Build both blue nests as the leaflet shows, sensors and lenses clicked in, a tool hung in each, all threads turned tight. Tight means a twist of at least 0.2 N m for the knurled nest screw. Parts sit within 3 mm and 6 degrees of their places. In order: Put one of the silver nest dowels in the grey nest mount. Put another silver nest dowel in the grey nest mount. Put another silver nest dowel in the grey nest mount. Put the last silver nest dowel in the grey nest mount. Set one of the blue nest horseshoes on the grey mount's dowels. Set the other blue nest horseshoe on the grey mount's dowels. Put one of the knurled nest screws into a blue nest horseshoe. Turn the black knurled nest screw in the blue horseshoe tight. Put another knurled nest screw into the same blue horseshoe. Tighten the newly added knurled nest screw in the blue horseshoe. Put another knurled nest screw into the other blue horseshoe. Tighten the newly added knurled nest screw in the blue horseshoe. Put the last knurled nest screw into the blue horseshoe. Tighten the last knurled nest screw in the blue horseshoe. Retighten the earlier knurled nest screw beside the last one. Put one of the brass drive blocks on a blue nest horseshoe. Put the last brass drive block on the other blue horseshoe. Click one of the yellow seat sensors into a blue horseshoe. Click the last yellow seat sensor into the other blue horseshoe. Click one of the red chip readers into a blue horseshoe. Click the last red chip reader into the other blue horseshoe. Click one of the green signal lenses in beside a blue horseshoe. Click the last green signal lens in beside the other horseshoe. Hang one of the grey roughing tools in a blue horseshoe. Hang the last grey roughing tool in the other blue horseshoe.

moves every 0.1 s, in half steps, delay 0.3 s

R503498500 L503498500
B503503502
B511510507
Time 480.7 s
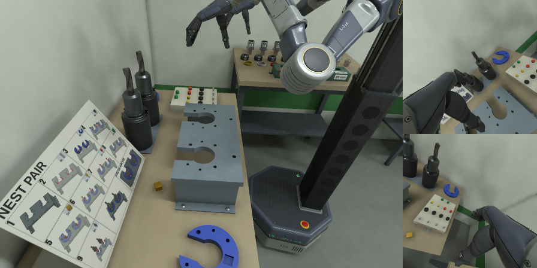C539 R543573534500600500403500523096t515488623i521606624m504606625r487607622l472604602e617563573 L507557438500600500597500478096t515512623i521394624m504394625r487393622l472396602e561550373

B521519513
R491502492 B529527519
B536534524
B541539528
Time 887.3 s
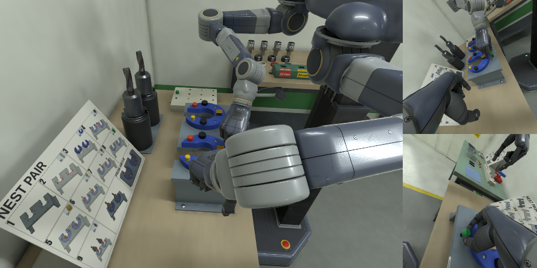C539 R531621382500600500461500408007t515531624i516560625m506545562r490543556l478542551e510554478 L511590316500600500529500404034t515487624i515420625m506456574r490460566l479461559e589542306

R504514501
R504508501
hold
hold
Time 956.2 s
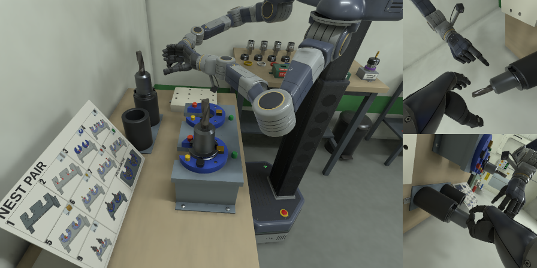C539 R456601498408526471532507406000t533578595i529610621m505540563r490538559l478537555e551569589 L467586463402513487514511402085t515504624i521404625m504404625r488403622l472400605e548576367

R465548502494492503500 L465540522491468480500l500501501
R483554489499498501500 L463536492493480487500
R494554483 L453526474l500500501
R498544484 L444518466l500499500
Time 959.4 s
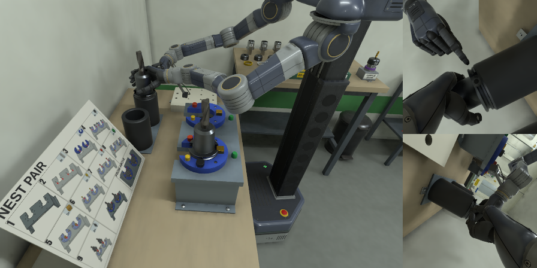C539 R438619500412517455546500411000t533578595i529610621m505540563r490538559l478537555e541591569 L435614467414527456546500411064t515494625i521417625m504414625r488412622l472402606e529582400

Lt500496500i500499500m500505500r500505500
Lt500496500m500505500r500505500
Lt500496500m500505500r500505500
Lt500496500m500505500r500505500
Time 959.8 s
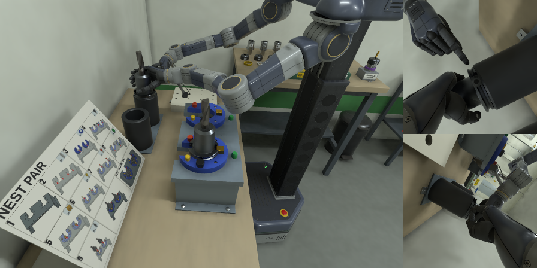C539 R438619500412517455546500411000t533578595i529610621m505540563r490538559l478537555e541591569 L435614467414527456546500411054t515490625i521422625m504421625r488418622l472402606e529582400

Lt500501500m500505500r500505500
Lm500505500r499500500
Lm500505500
Lm499505500r500498500
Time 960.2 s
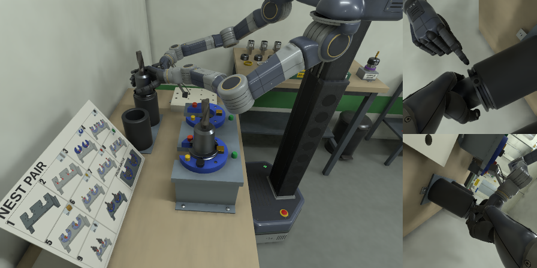C539 R438619500412517455546500411000t533578595i529610621m505540563r490538559l478537555e541591569 L435614467415527456546500411049t515487625i521419625m504427625r488424622l472402606e529582400

Lm499505500
Lm500505500
Lm500505500
Lm500505500
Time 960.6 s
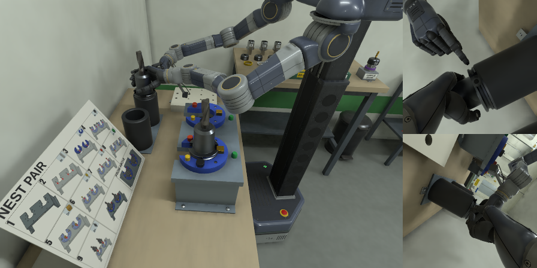C539 R438619500412517455546500411000t533578595i529610621m505540563r490538559l478537555e541591569 L435614467415527456546500411047t515488625i521419625m504433625r488423622l472402606e529582400

Lt500495500i500502500m500501500r500501500
Lt501480497i499510499m500503498r500503499
Lt502466491i499518497m501507496r500505499l500502501
Lt503463489i499519496m501510495r500506499l500503501
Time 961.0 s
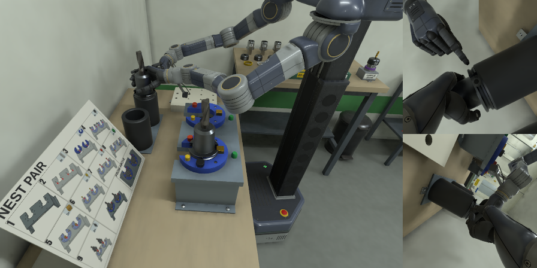C539 R438619500412517455546500411000t533578595i529610621m505540563r490538559l478537555e541591569 L435614467415527456546500411045t515488625i521420625m504437625r488423622l472402606e529582400

Lt502469491r500505499l501504502
Li500514498r500505500
Lm500508498r500504500l501510503
Ll501501501
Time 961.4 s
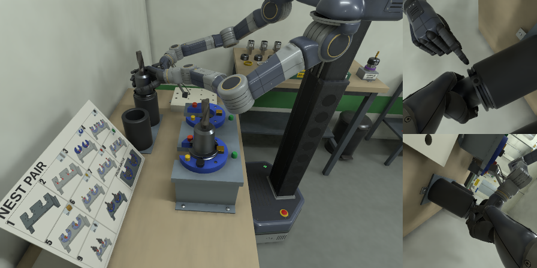C539 R438619500412517455546500411000t533578595i529610621m505540563r490538559l478537555e541591569 L435614466414527456546500411029t516478622i521427623m504439623r488428620l472405607e529582400

Lr500504500l501507502
hold
hold
Li501507501m501514492r499507502l498503500
Lr500515495l498515503
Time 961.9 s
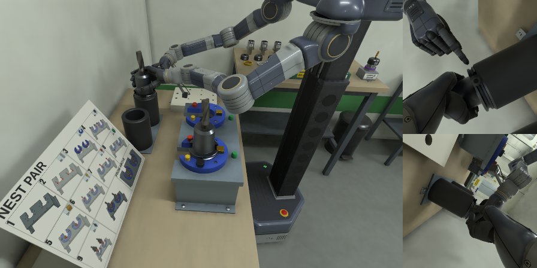C539 R438619500412517455546500411000t533578595i529610621m505540563r490538559l478537555e541591569 L435614466414527456545499411030t516479622i521427624m504440623r488430621l472411609e529582399

Li501509501l498515502
Lm500511495r501512494l499515501
Lr500504499l501515500
Li500512499r500501500l501515499
Lr500501501l502514498
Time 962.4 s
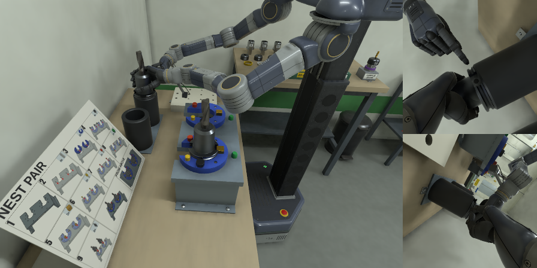C539 R438619500412517455546500411000t533578595i529610621m505540563r490538559l478537555e541591569 L434614467414527456545499411031t517480623i522425625m505442621r487438619l469422611e529582400

Ll504513498
Lt500468492r500502500
Li499513499l506506499
L504500496503498500500
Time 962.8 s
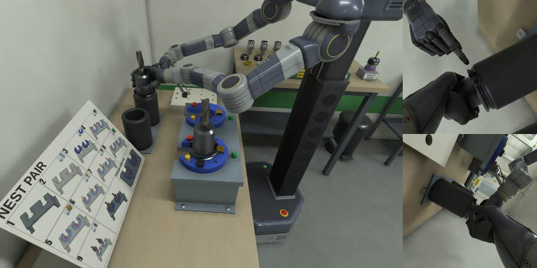C539 R438619500412517455546500411000t533578595i529610621m505540563r490538559l478537555e541591569 L434614467414527456545499411032t517481623i522425626m505443621r487438618l466436611e529582400

hold
hold
L504494493510498498500
R501498496 L503490491515498495500
L503484489518498495500
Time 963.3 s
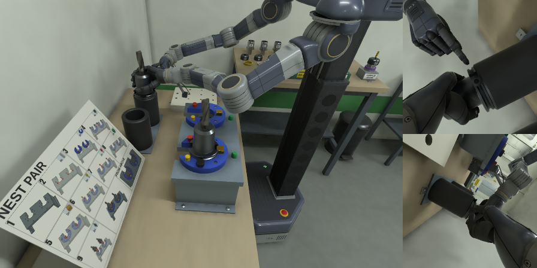C539 R438619500412517455546500411000t533578595i529610621m505541563r490538559l478537555e542591569 L434614467414527456545499411033t516481623i522424626m504443621r487437619l467442610e529582400

R504496493 L501478487524498495500l505504499
R504494493 L500476486527498495500l506506498
R504496493 L500474486527498495500l506508498e504494484
L501472487525498494500l506508498
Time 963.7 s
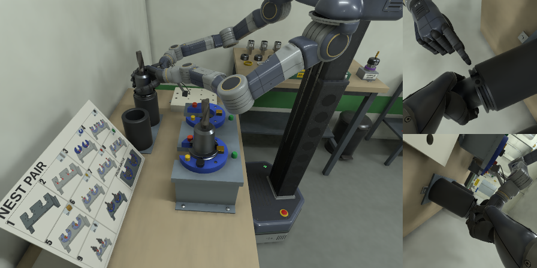C539 R438619500412518455546499411000t533578595i529610621m505541563r490538559l478537555e541591569 L434614467415532458545503411033t515482623i522425626m505443621r487435619l467442610e530582398

R504498496 L500470489525500494500
R504496496 L501472490520500497500l507507498
hold
R503496489 L501476496
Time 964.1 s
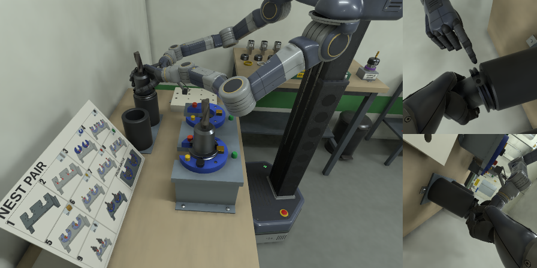C539 R438619499412518455546500411000t533578595i529610621m505540563r490538559l478537555e541591569 L434613465417539461546512412033t517482623i523425626m505443621r487436619l467444609e530582396

R500496480
R498498476
R500496477500500503500
R503488486497500509500 L501478496507500501500
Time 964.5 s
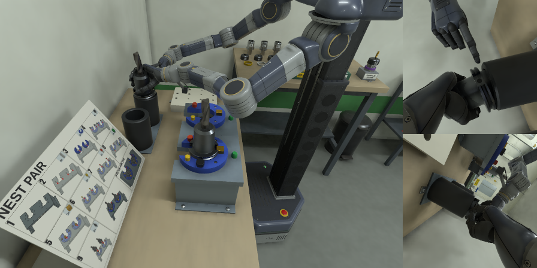C539 R437619498413518455546500411000t533578595i529610621m505540563r490538559l478537555e540591568 L434613465417542463546515413033t518482623i523426626m505444621r487436619l467447608e531582395

R506480494493500513500 L501480496504500501500
R508478497490500516500 L501482496501500501500
R507474498492500517500 L500484494500500503500
R508470497490500516500i493501500 L501486493497500503500
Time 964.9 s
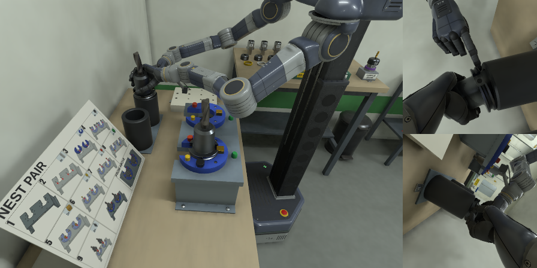C539 R436618494412513455546500411000t533578595i531610621m505540563r490538559l478537555e540593566 L434613465417541463546514412033t518482623i523426626m505444621r487436619l467447608e531582395

R508468497489498514500i490500501 L501486493496500504500
R508472497489498509500i486500501 L503486494492500506500
R507474496i482499502 L504484496486500506500r500506498
R508474494490498499500i480498502 L504484499483500506500r500507497
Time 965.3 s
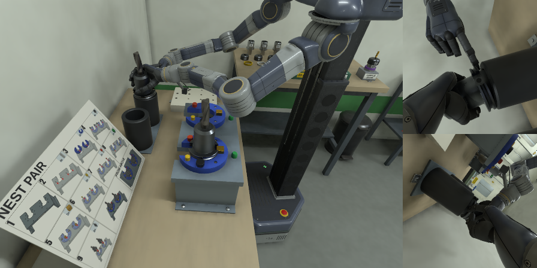C539 R436615494411502455545502411000t533578595i540610620m505540563r490538559l478537555e542595564 L434613465416539461546511412033t520482623i522425626m505444621r487437619l468447608e530582395

R508474494489498500500i478497503 L506484500482500507500t495468492r500507497l507504498
R508474494i475497503 L507484501479498507500r500505498l507505498
R508472494i473497503 L509484503480498506500t493468492r500504498l507506497
Ri470496503 L507486501487500504500
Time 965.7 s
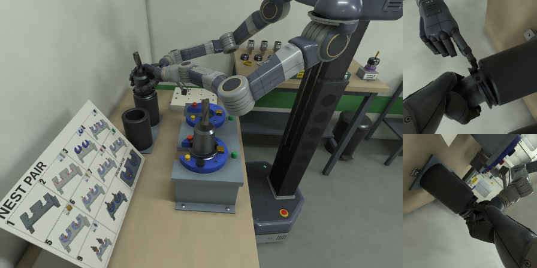C539 R436614495411497454546505411000t533578595i545611619m505540563r490538559l478537555e542597564 L433612464415532458545504411032t522481623i522424626m505444621r487442617l468449608e529580396

Ri467495504 L507486501
Ri464494504
Ri462494504
R508474494i462493504 L507486501
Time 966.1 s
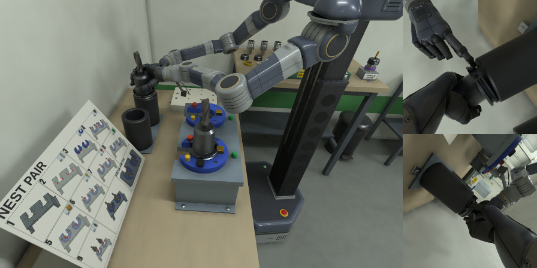C539 R436613495411496454546505411000t533578595i549610618m505540563r490538559l478537555e542597564 L433611465414525456545498411032t522481623i522424626m505445621r486445616l470452607e529580397

R507464496i462492504 L507476501
R507450496i461492505 L507460501
R508430497i460492505 L509438503e482464502
R508416497 L510420504e479452499
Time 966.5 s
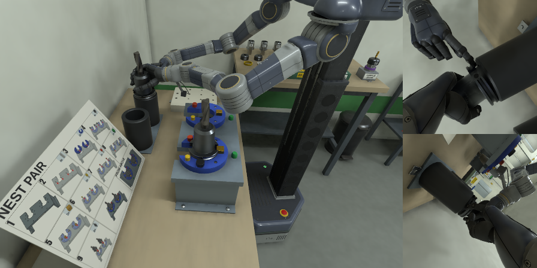C539 R436612494411496454546505411000t533578595i551608618m505540563r490538559l478537555e542596564 L433610464414525456545498411032t522481623i522423626m505445621r486445615l470453606e528579397

R510412496i458491506 L511408505e480450498
R510412496i458490506 L511408505e482454502
R508414497i459490506 L510412504e482452505
R507416498489502497500i459490505 L509416503e484450502
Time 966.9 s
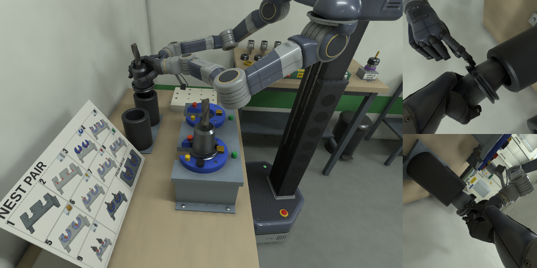C539 R436600494412496454546505411000t533578595i553607618m505540563r490538559l478537555e542592569 L433598464414524455546498411032t522481623i522423626m505445621r486445616l471453606e526573395

R511420497489508497500 L507418504497506500500e489450495
R517422497489512497500i460489505 L509422506497512500500e493450487
R521422498490514499500i460490505 L511424505497514500500e495450485
R521426498491514497500 L513428504497514497500e497450486
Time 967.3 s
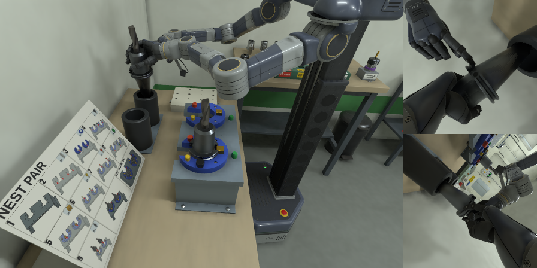C539 R436587494411495454546504411000t533578595i552605619m505540563r490538559l478537555e541587572 L433585464414524455545498411032t522481623i522423626m505445621r486445616l471454606e524566394

R520444497491516497500 L510446504497514497500e498462490
R518462495490516499500 L510464504496514499500e500472492
R515472495490514499500 L509476503496514499500e501472490
R515472495490514499500 L509478503497514497500e501470490
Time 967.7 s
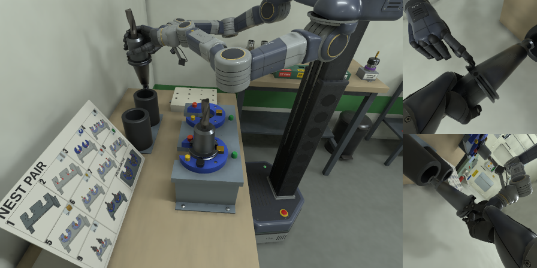C539 R440574495407496465535504406000t533578595i550603620m505540563r490538559l478537555e543579580 L433572465409524465535498406032t523481623i522422626m505446621r486445616l471454606e524557389

L511480503e500474494
R510480498i462493504 L514484503496504499500e496480504
Le497486503
Le497486503
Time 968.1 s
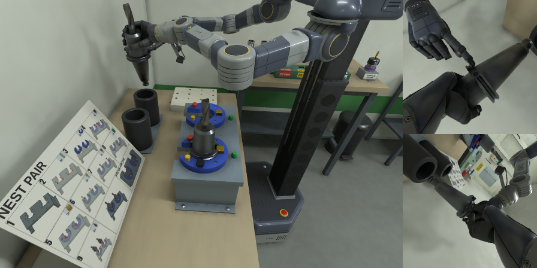C539 R441572494404496472528504404000t533578595i550602620m505540563r490538559l478537555e545577582 L432570466407524473527498404032t523481623i522422626m505446621r486445616l471454606e525554386

Ri462494503 Le496480504
hold
hold
B494503501
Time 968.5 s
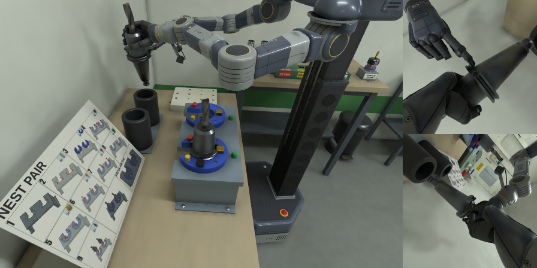C539 R442572494404496472528504404000t533578595i550603620m505540563r490538559l478537555e545577582 L432569466407524474527498404032t523481623i522422626m505446621r486445616l471454606e525554386

B484508503
Ri462495504 B473514505
R520474491 B464519506
L525480494 B456523508
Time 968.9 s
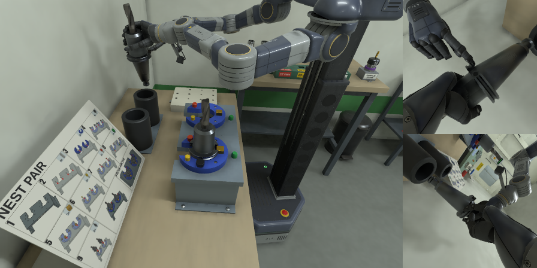C539 R442572494404496472528503404000t533578595i549603620m505540563r490538559l478537555e545576582 L433570465407524473527497404032t523481623i522422626m505446621r486445616l471454606e527554386

Ri462495503 B449526509
B445527509
Ri462495503 B445528509
B446528510
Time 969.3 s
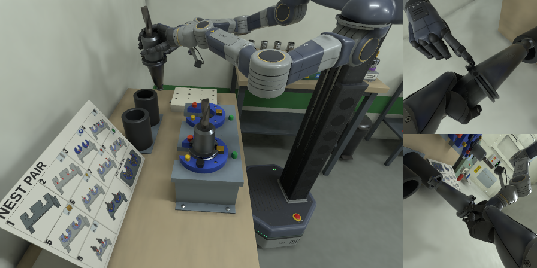C539 R465571480405496469530504405000t533578595i550604620m505540563r490538559l478537555e565576572 L456569452407524471529498404032t523481623i522422626m505446621r486445616l471454606e551554374

B449526509
B454523508
B461520507
B470515506
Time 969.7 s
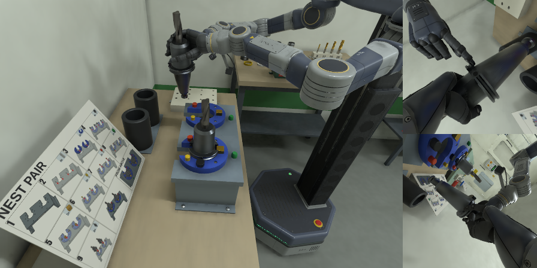C539 R487571468406496467533504406000t533578595i550604620m505540563r490538559l478537555e582576563 L479569439408524469532498405032t523481623i522422626m505446621r486445616l471454606e572554365

B480510503
B491505501
hold
hold
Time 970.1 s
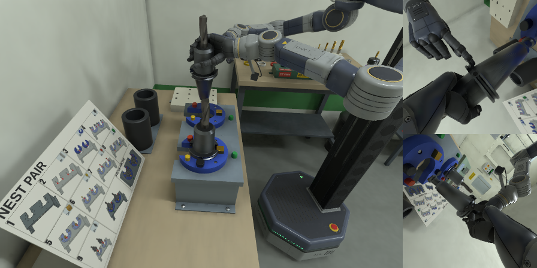C539 R504571458406496465535504406000t533578595i550604620m505540563r490538559l478537555e598577554 L497569429409524467533498406032t523481623i522422626m505446620r486445616l471454606e593554357

hold
Lr501504498l505503498
Lr501506496l507505497
Lr501508495l508506496
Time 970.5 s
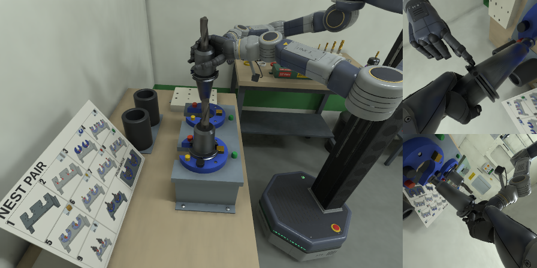C539 R503572459406496465535504406000t533578595i550604620m505540563r490538559l478537555e600577553 L496570430409524467533497406032t523481623i522422626m505446621r486445616l471454606e596554357

Lm500509495r502509495l508506496
R503484497490502499500i462494504 Lm500510494r502509494l509506495
Lm500510493r503509494
R507482498490502499500
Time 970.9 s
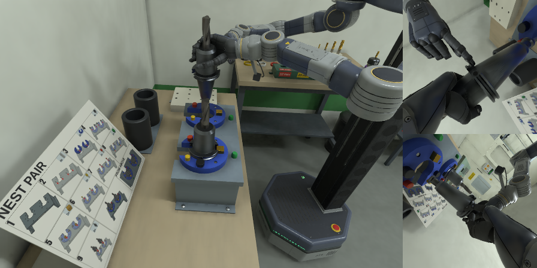C539 R505571459406496465535504406000t533578595i550604620m505540563r490538559l478537555e601576554 L497569429409524467533498406032t523481623i522422626m505446620r486447615l472456605e596554356

R517482497490508499500 L516486507494506500500
R525484494490516499500i462495503 L519486510493514502500
R531486491492520500500 L519488510493520502500
R531486491490522502500 L517490508493520502500
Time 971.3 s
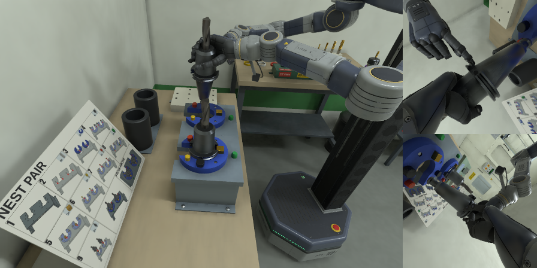C539 R504572459406496466533504406000t533578595i549603620m505540563r490538559l478537555e600577554 L496570429408524468533497406031t524482623i522422626m502449618r487449614l473458604e596554356

R528486491489522500500i463498502 L516490510493520502500
R527486492490520499500i462498502 L516490510492520503500
R527486492490520502500 L516490510492520503500
R527486492490520502500 L516492510493518502500
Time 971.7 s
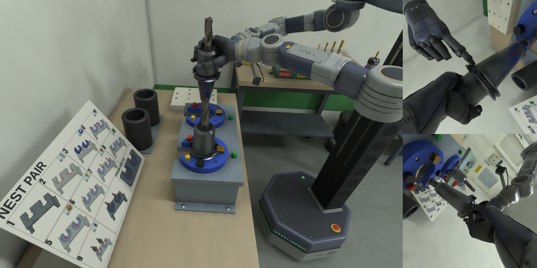C539 R509573458402496482518504402000t533578595i549602621m505540563r490538559l478537555e601571557 L498570431404520482517494402031t524482623i522422626m502450618r488449613l473458603e598551352

R523500494490514502500i462498502 L514506508494512500500
R514520497 L513528507
R507534498492502503500 L510544507
R504536499 L510544507
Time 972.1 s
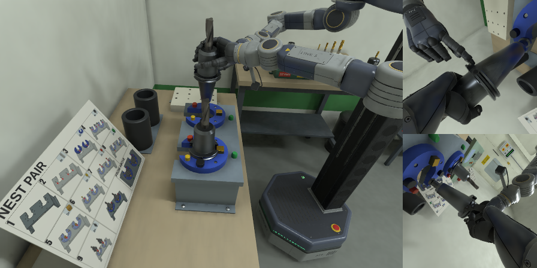C539 R513575458400496495505504400000t533578595i549603620m505540563r490538559l478537555e599568556 L498571433402518493505491400031t524482623i522422626m502450618r488449613l473458603e600548350

R506534500i462497503 L511542508
R508532500 L514540508496500501500
R510530498 L514540508
R508532497 L514540508
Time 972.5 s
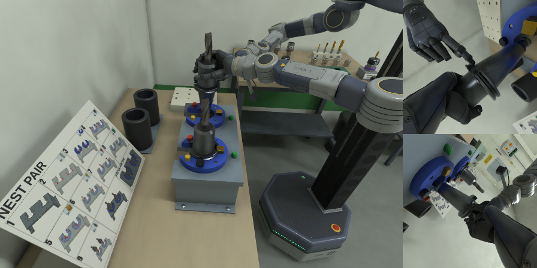C539 R513587459400496495505504400000t533578595i549604620m505540563r490538559l478537555e606583553 L498583433402518494505491400031t524482623i522422626m502450618r488449613l474458603e600561351

R508534497 L511542508
R508532497i461496504 L511542508
R507524496 L513534507
R508512494i461496504 L513522507
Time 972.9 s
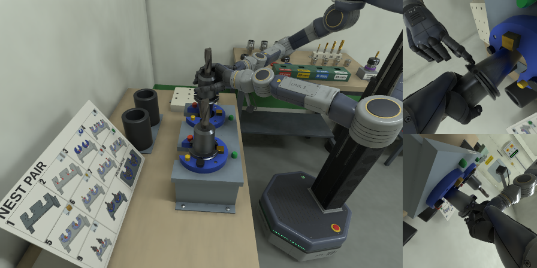C539 R513599460400495495505504400000t533578595i550604619m505540563r490538559l478537555e616599546 L498595434402518494505491401031t524482623i522422626m502450618r488449613l474458603e603573354

R511504494 L514512508
R511502494e533542437 L514510508
R511496494e523532447 L514504508
Re511520466
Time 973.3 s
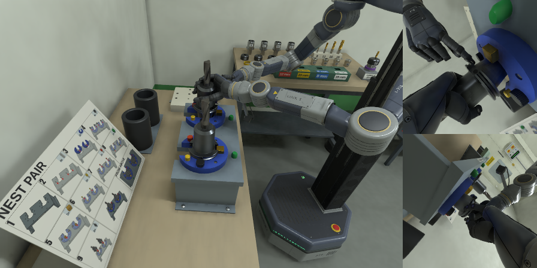C539 R513607460400495495504504400000t533578595i550605620m505540563r490538559l478537555e625610536 L498603433402517493505491401031t524482623i522422626m502450618r488449613l474459603e605581356

hold
L514486508
hold
hold
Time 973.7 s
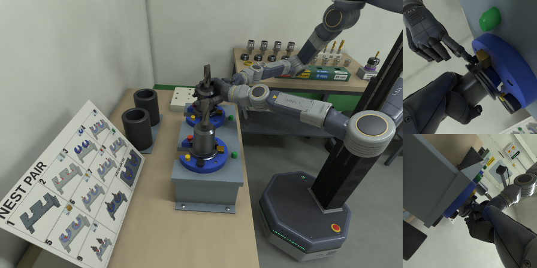C539 R513609460400495495504504400000t533578595i550605620m505540563r490538559l478537555e627613532 L498605433402517493505491401031t524482623i522422626m502450618r488449613l474459603e606583357

R513484493489504500500i461495504 L513490507499504496500
R517488491489506500500 L511494508503508494500
R518490490492506500500 L511496508504510493500
R518492490492508500500i462495503 L513496507504510493500
R518492490490508502500 L513494507504508493500
